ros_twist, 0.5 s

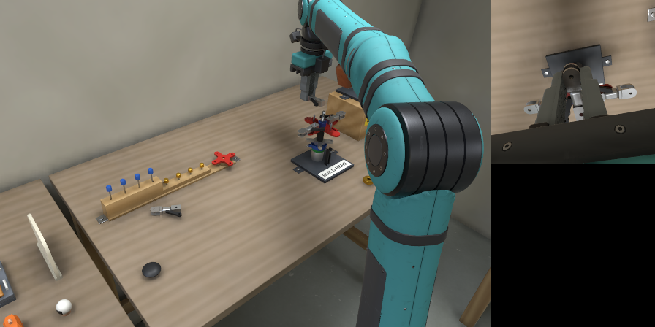R 614 -392 1032, 0 0 -100, -1 -100 0, 17. Camera -1 378 1499, 60 -54 -59, -66 -76 2

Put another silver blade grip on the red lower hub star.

twist: {linear: {x: 0.003, y: 0.003, z: -0.020}, angular: {x: 0.00, y: 0.00, z: 0.00}}
gripper: {position: 0.000}
